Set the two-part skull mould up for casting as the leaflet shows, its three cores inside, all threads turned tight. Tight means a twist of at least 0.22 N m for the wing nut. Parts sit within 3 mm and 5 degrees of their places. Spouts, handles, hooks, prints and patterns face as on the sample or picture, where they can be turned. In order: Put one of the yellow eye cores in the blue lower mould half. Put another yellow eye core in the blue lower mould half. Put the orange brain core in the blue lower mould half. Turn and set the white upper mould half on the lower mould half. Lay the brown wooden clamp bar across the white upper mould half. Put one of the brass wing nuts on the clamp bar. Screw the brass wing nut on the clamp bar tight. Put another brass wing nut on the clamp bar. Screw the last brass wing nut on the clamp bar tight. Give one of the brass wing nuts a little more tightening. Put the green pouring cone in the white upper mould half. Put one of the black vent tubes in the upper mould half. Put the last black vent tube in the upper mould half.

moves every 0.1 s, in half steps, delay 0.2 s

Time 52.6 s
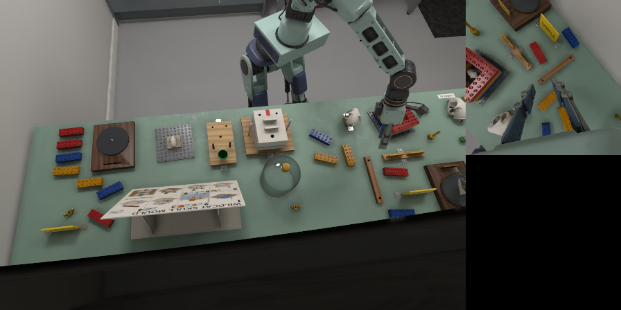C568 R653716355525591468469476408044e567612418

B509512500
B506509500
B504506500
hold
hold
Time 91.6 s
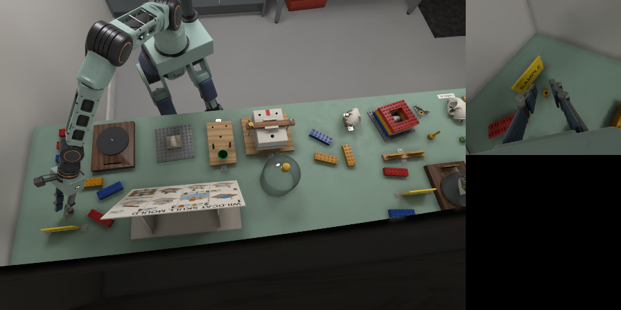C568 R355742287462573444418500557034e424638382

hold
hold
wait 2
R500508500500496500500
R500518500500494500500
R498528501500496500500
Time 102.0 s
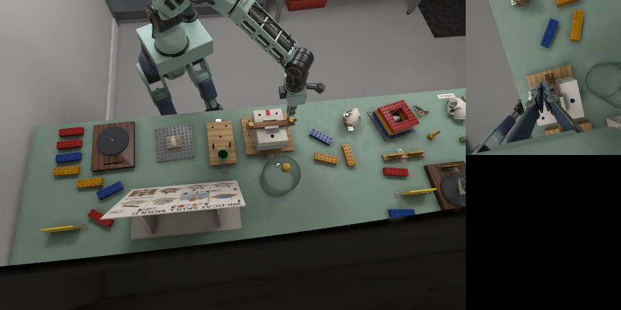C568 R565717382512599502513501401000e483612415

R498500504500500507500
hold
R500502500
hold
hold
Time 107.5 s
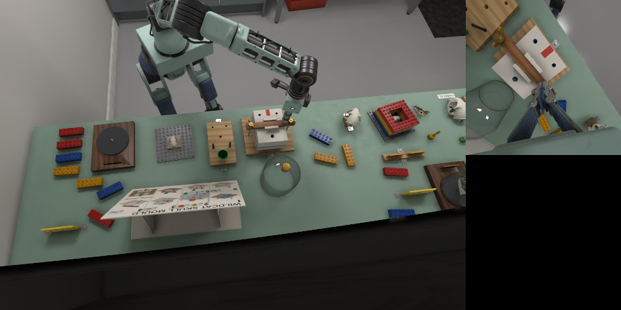C568 R562722378501600500526500597000e480627397

R556502507500470500500e546538502
R542500492500472500500
R520490490500482500500
R506482491499492498530
R492476491
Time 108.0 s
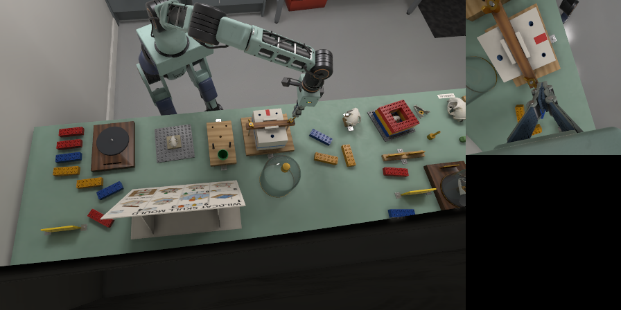C568 R573722383499600500499500600000e489633398

R480476484
R475484475
R476496473
R485500483
R494500494
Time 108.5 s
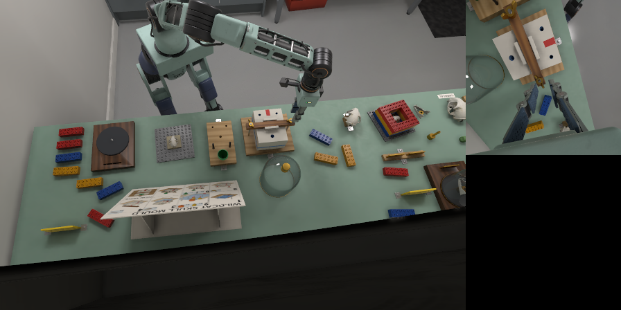C568 R569716379500600499497501600030e486631398

hold
hold
hold
R500504500500496500500
R500510500500492500500
R500518500502492499500
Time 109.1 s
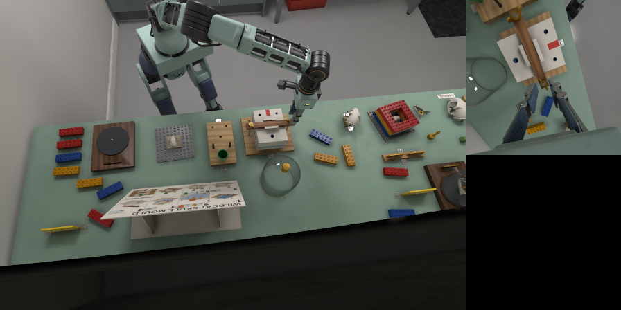C568 R568717377500600500497500600030e484630397

R500524500502494499500
R500526500
R500522500
R500512500
R500504500
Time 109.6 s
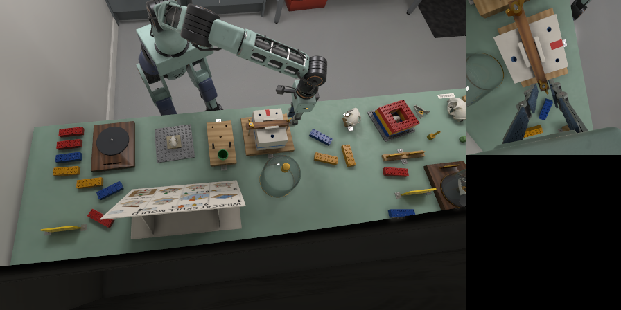C568 R568722377500600500492500600030e484632396

hold
R500500500498500501485
hold
hold
hold
hold
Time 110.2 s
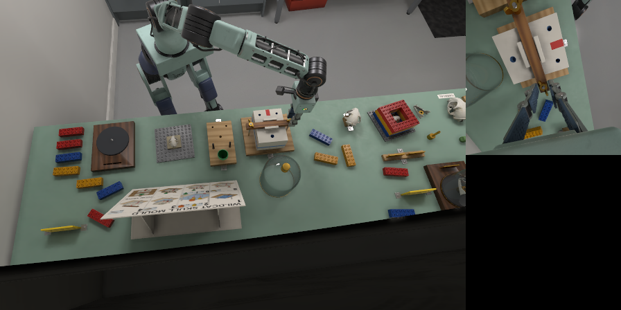C568 R568723377500600500492500600022e485633396

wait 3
R499500498500522500500
R499500498500546500500
R500500500500556500500e503494505
R500500500501556502500
R500500500500556500500
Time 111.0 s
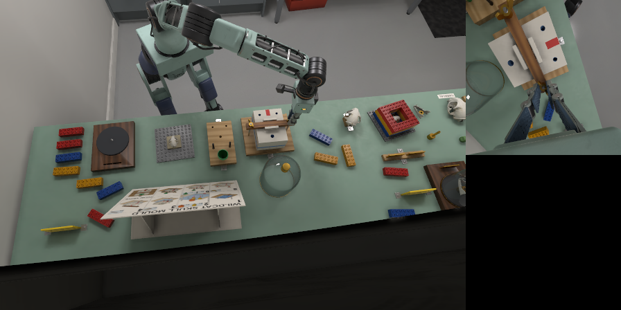C568 R568723377500600500508500600017e485632397

R500500500500556500500
R500500500500556500500
R502500499500556500500
R500500500500556500500
R500500500500554500500
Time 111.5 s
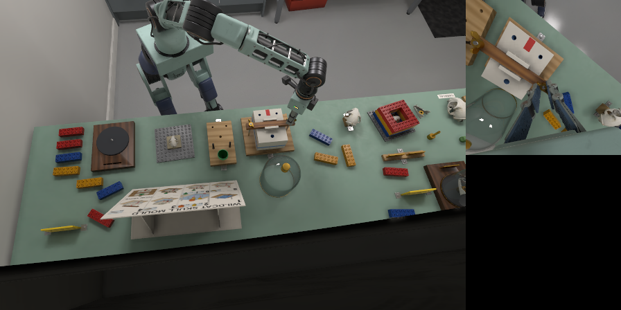C568 R568723377500600500557500582018e486630399

R500500500500542500500e505498504
R500500500500492500500
hold
hold
hold
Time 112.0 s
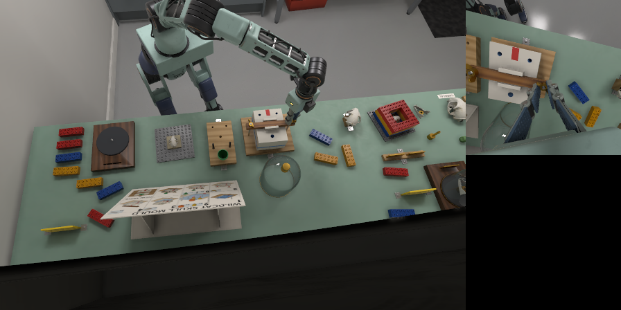C568 R568723377500600500579500561018e487628401

hold
R500500500500500500513
hold
hold
hold
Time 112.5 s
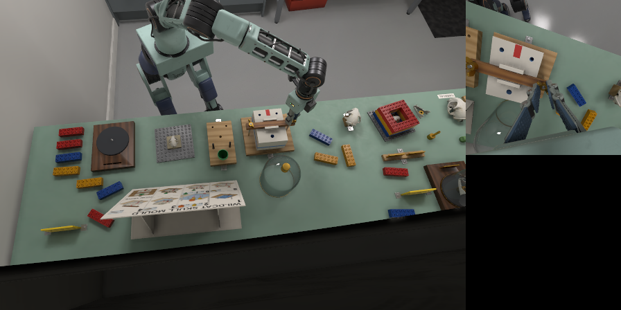C568 R568723377501600500576499564023e487629400

hold
hold
R500486500
R500472500
R497464499
R489466497500504500500
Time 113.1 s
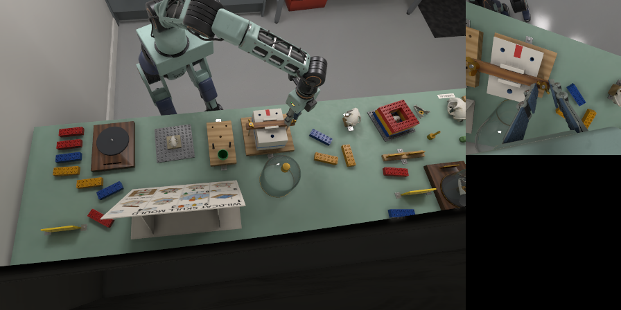C568 R568721377501600500577499564030e487628401

R464478495500514500500
R438488492501522502500
R414494488501530502500
R403498485501536502500
R396500485498538501500
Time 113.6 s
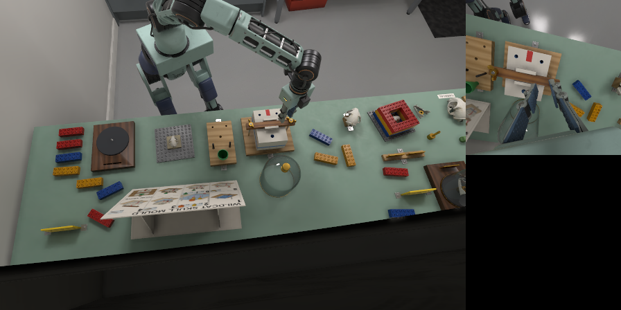C568 R558715376500600500584500555030e480621402

R399502485500538500500
R410502488501532502500
R427504489501526502500
R453504492501518502500
R471502495501512502500
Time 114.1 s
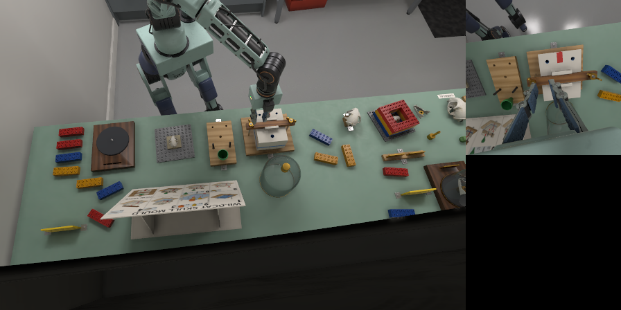C568 R532715372501600500597500525030e463608409

R486502497
hold
hold
hold
hold
hold
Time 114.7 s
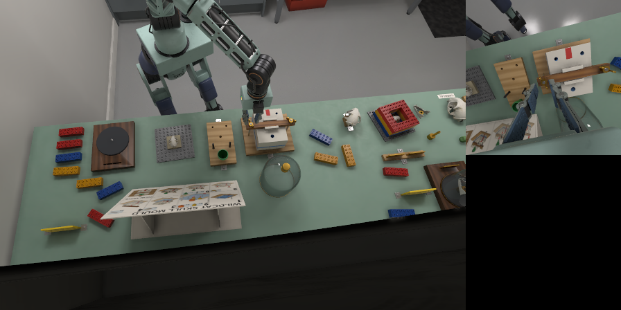C568 R527716372500600500598500518030e460606411

hold
R501504502500496500500
R501510502500492500500e498506489
R501520502500490500500e498510485
R500528500500492500500
R501528502
R500522500
